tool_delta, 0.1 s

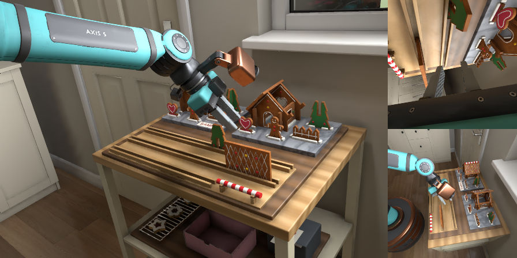R 50 353 769, 58 82 -2, 31 -20 93, 32. Camera 482, -5 42 90, 99 13 0

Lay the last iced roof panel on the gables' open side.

R503479495519496510500
